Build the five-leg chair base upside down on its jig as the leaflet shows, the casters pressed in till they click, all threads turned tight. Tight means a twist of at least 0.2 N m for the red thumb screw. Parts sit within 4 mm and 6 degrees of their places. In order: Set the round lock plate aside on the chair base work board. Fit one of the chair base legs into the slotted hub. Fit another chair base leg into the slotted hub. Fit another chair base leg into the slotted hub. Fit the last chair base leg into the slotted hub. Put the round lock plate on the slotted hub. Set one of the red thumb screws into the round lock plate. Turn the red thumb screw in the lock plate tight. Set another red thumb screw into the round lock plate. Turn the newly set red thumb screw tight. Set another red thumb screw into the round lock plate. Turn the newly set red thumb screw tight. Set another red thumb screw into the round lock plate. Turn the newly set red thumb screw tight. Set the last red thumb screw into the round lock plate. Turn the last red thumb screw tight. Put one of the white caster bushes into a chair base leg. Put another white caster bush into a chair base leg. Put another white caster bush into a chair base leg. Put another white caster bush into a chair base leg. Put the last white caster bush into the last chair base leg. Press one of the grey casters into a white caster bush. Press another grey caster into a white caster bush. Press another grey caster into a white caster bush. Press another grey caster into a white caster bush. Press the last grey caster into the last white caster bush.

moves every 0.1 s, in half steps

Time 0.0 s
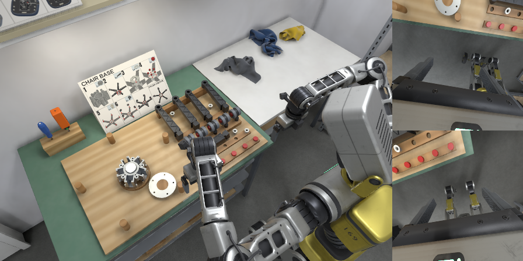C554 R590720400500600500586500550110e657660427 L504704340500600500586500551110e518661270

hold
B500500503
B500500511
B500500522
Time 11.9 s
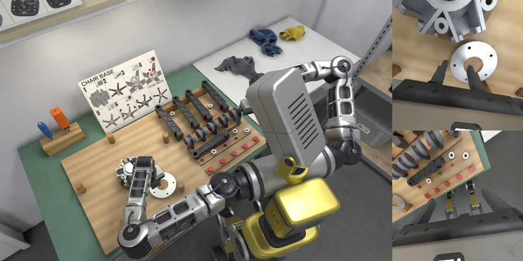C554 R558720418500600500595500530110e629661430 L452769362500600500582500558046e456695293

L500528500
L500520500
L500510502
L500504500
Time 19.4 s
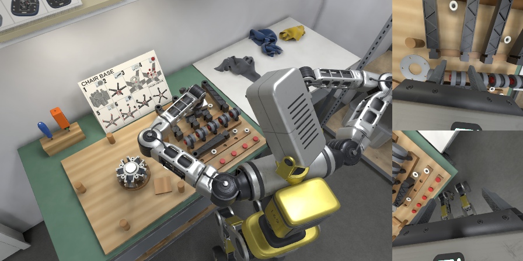C554 R602720427499600500600501499110e671670418 L498746444490598519588499548052e460691372

R596500519500520500500 L576504593514492504500e569494582
R594500519500518498500 L576506593516492504500
R592500519498518498500 L576508593516492504500
R587500518500518498500 L574512595514492504500
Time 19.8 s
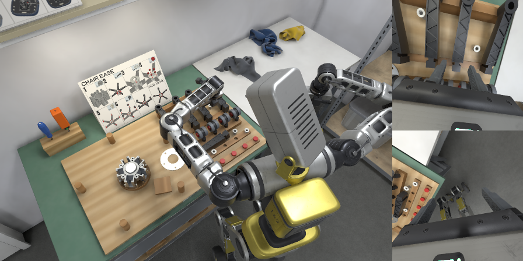C554 R623720430499600500599501485110e687680405 L515747465486595528585497553052e477691389

R581498517500516498500 L572514593514492504500
R573498516500514498500 L565516582514494504500
R565500515500514500500 L555518569512496503500
R555500512500512500500 L542516555510496503500
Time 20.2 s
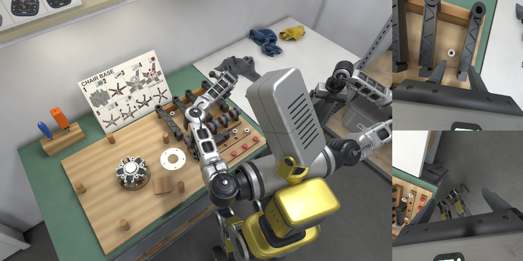C554 R637720433499600500597501475110e694689395 L527750480483592534582494557052e498695400

R545500509500508498500 L531516542508496501500
R532500506500506498500 L517516526
R518500504 L507514513
R508500503500502500500 L501508506
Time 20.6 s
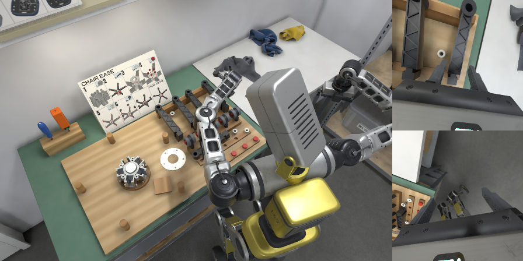C554 R645720435500600500596500471110e696692391 L533754486482591537581493558052e508698403

hold
hold
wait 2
L500506500
L500514498e502498502
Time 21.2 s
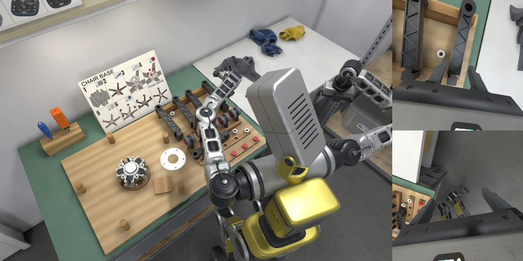C554 R645720435500600500595500470110e696692391 L532755486482591537581493558052e508698403

L500526498502498502500
L500534500
L500540498500500500500
L500538500
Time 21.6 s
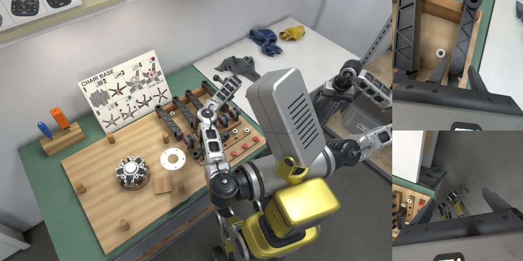C554 R645720435500600500595500470110e696692391 L532762486481591538581493558052e509701403

L502532500
L502522500
L500512500
L500506500
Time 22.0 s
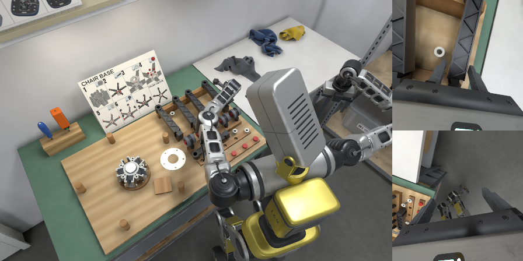C554 R645720435500600500595500470110e696692391 L533767486481591538581493558052e510704403

hold
hold
L500500500500500500460
L498500500500500500460
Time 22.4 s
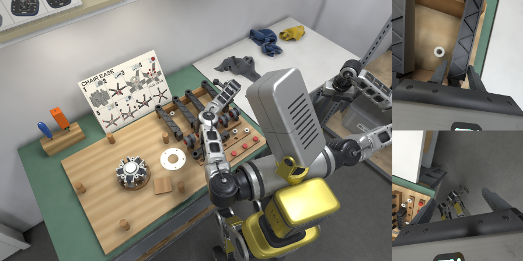C554 R645720435500600500595500470110e696692391 L533767486481591538581493558038e510704403

L500500500500500500462
hold
L500500500
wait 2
L500494500
L500484498
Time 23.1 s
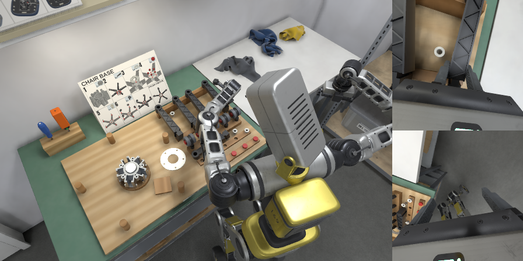C554 R645720435500600500595500470110e696692391 L533767486481591537581493558037e510704403

L498466498
L493452495500498500500
L478444481498494498500
L461442467498490498500
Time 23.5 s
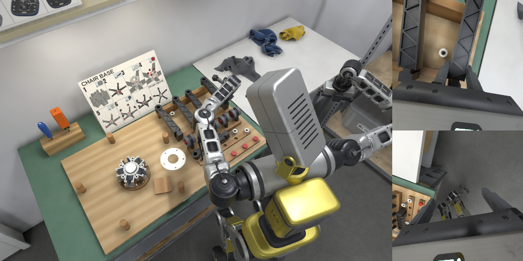C554 R645720435500600500595500470110e696692391 L530758484481591536580493560037e505699402

Re500500498 L439444451498484498500e418458476
L425448435496478496500e407460465
L410456421494474495500e399468450
L403464416494474497500e404472443
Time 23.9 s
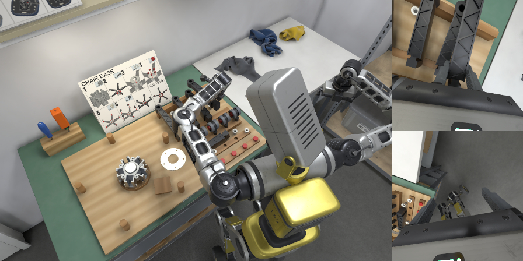C554 R645720435499600500595500470110e696692391 L515746470478592531569492572037e485691395

L399472414496472498500
L400476410496470498500
L398480410494470497500
L397484412494470497500e431490420
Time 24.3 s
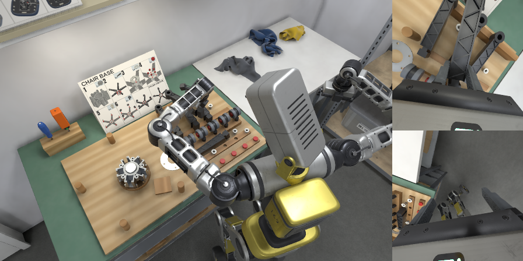C554 R645720435499600500595500470110e696692391 L495741454475594525555493583037e465688379

L395488411496470500500e437492414
L396490409496470502500e444496409
L396494407496470502500e452502408
R500498500 L398494410498470502500e459502403
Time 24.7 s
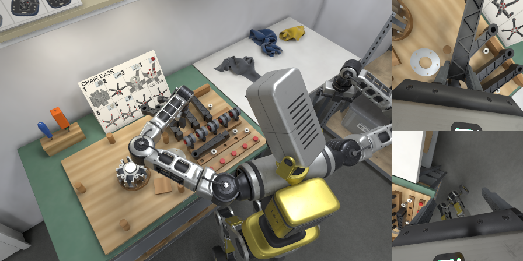C554 R645720435500600500595500470110e696692391 L470739432471594515532495595037e453687359

L398498410498472502500
L397498412498472502500
L397500412498470504500
L397502412498470504500
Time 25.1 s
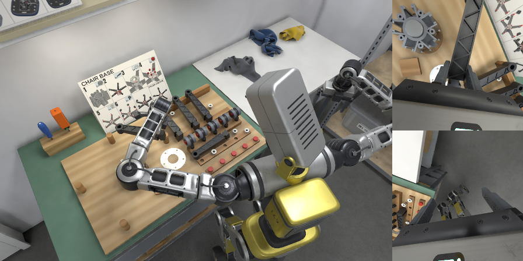C554 R645720435500600500595500470110e696692391 L447739412467594507510496599037e447690338

L399504412498470504500
L399508412499470506500
L397512412499472506500
L401514414499474506500
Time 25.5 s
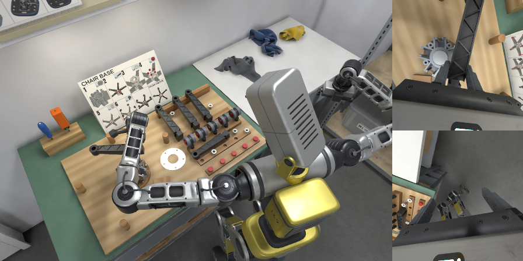C554 R645720435500600500595500470110e696692391 L424741392464593498488497599037e447693321

L412516423499476506500
L427518435499478506500
L443522449499484506500
L458522465499488506500
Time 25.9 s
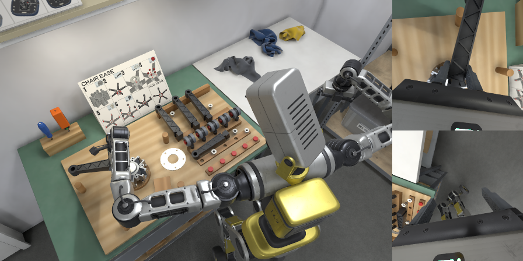C554 R645720435500600500595500470110e696692391 L408744379462592492473497596037e448695313

L476520479500492504500
L491516491
L496508498
hold
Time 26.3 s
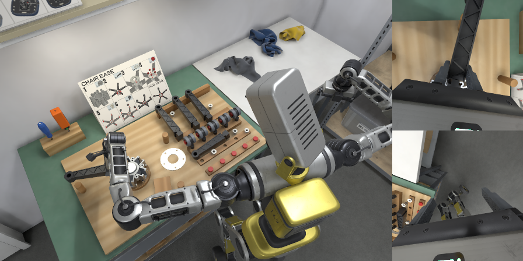C554 R645720435500600500595500470110e696692391 L404749375460591491469496595037e448695312

hold
hold
L502500500
L502502500
L502508500
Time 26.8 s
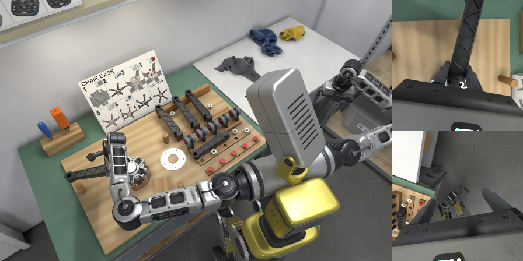C554 R645720435500600500595500470110e696692391 L404749375460591491469496595037e448695312

L500510500498500500500
L500514500
L500518500
L500522498
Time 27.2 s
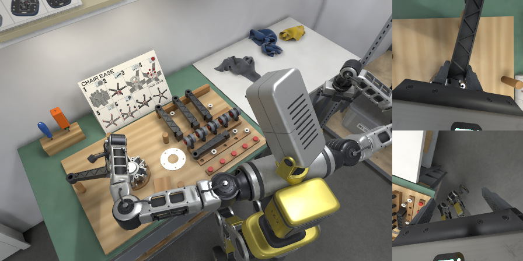C554 R645720435500600500595500470110e696692391 L404753375461591490469497595037e448696312

L500524500
L500524500
L502522500
L502522500
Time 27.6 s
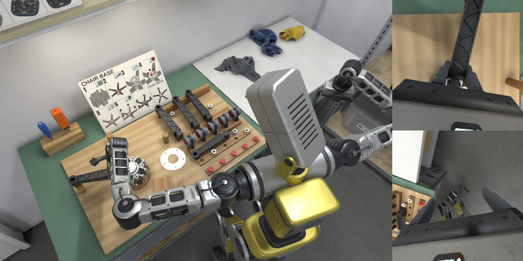C554 R645720435500600500595500470110e696692391 L404759375461591490469497595037e448696313

L500522500
L500520500
L500516500
L500510500
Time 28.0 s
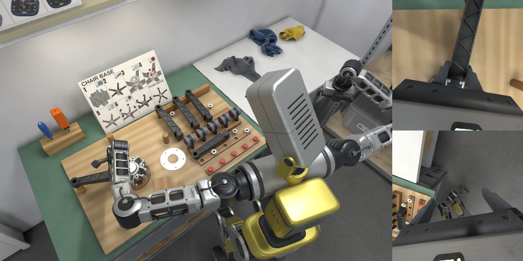C554 R645720435500600500595500470110e696692391 L404763375460591490469497595037e448696314

L500504500
hold
hold
hold
L500502500500500498515
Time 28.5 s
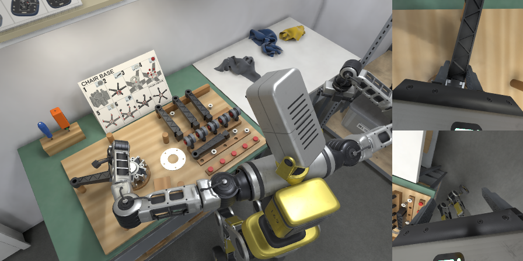C554 R645720435500600500595500470110e696692391 L404763375460591490469497595037e448696314

hold
hold
L500500500
L500494500
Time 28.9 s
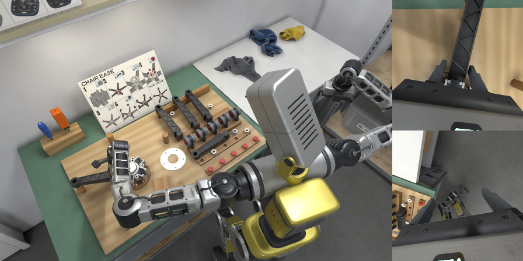C554 R645720435500600500595500470110e696692391 L404763375461591490469497595052e448696314

L500486500
L504472502
L509454507500502500500
L526448523498508498500
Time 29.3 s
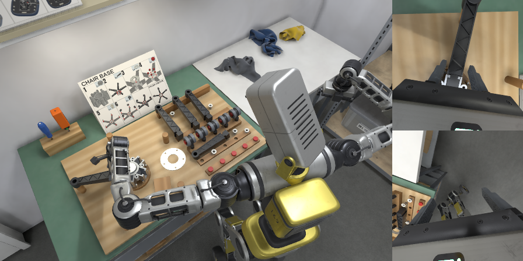C554 R645720435500600500595500470110e696692391 L405756376461591490470497595052e448696313

L549452544497516494500
L571462565495524491500e493488540
Re500496498 L584472576493528489500e492484555
L591480583493530489500e494486566
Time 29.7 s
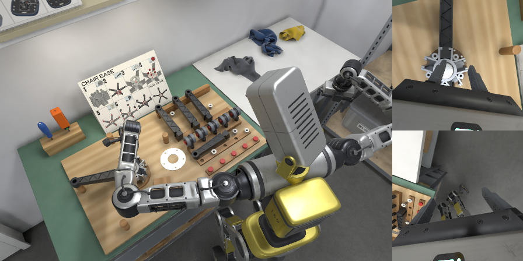C554 R645720435500600500595500470110e696691391 L422748391466594493488503599052e447694321

L593486585493530489500e496488572
L593492583493532489500e499488574
L593496583495532489500e505486579
L595500585495532489500
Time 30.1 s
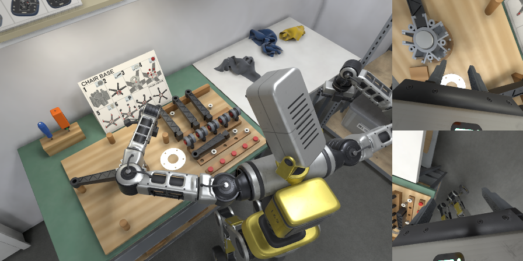C554 R645720435500600500595500470110e696692391 L443746409472596497513507599052e447691337

L595500585497532490500
L593502583497532490500
L593502583497532490500
L595506585497532490500e536498589
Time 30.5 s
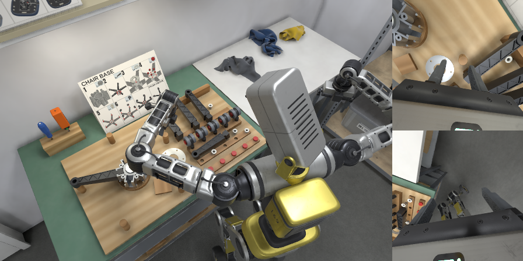C554 R645720435500600500595500470110e696692391 L464747428479598500538508592052e452690357

L595506585499532490500e543494585
L593508583501534492500
L593510583501534492500
L593512583501532492500
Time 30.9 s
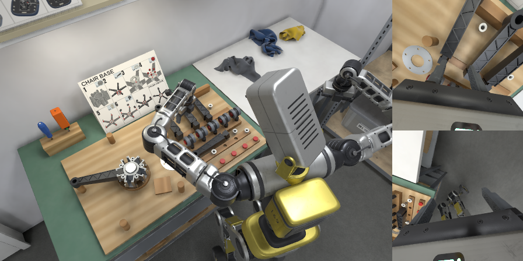C554 R645720435500600500595500470110e696692391 L485749446486599503560506580052e463690376

L593514585501532492500
L588516579503530494500
L575516567503526494500e570508556
L560516555502522496500
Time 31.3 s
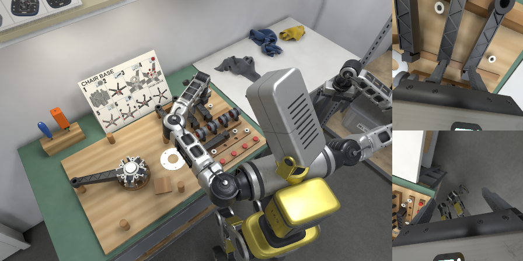C554 R645720435500600500595500470110e696692391 L503752463492599506576502565052e479693391

L545514543504518496500
L533514530502512498500
L518514518502506498500
L509510509
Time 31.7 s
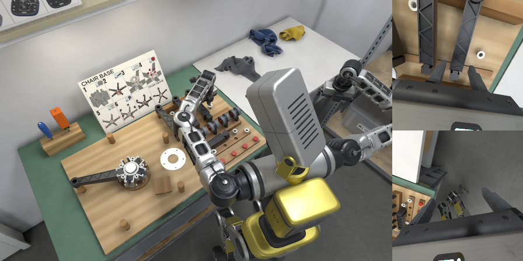C554 R645720435500600500595500470110e696692391 L509756468494599508581500559052e488696396

L502504504500502500500
hold
hold
hold
hold
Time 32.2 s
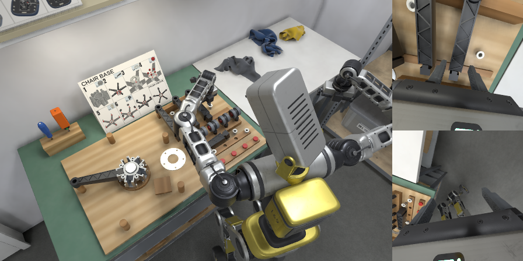C554 R645720435500600500595500470110e696692391 L510756469494599508582500558052e488696397

L498508500
L498518498502498500500
L498534498
L500546498
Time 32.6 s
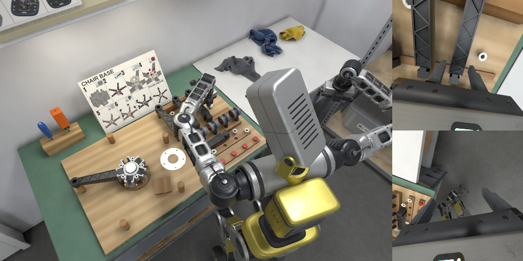C554 R645720435500600500595500470110e696692391 L509761468494599509581500559052e488698396

L500542500
L500530500
L500518500
L500510500
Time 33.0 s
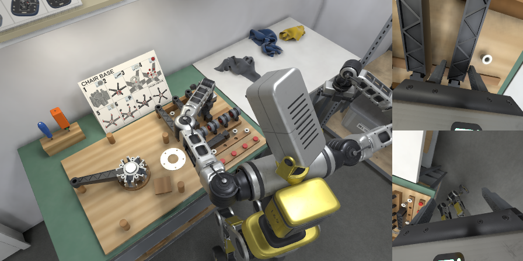C554 R645720435500600500595500470110e696692391 L509767468494599509581500559052e489702396

hold
hold
L500500500500500500460
L500500500500500500460
L500500500500500500460
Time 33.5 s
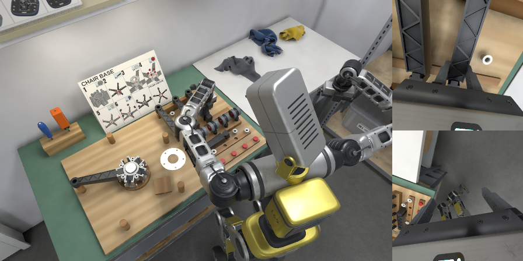C554 R645720435500600500595500470110e696692391 L509767468494599509581500559036e489702396

hold
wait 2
L500492500
L500482500
L498466500
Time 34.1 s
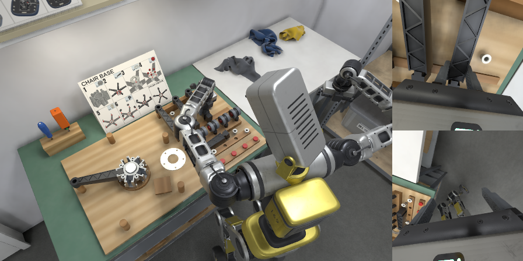C554 R645720435500600500595500470110e696692391 L509765468494599509581500559036e488702396

L494454497e490470499
L481442488
L467436476
L446436462
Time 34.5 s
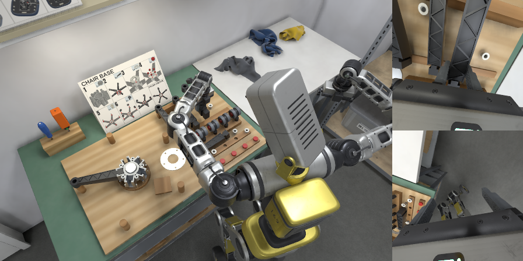C554 R645720435500600500595500470110e696692391 L504752464494599509581500559036e483695393

L427440449
L411450437e423474437
L399460430498500500500e424476425
L396468428
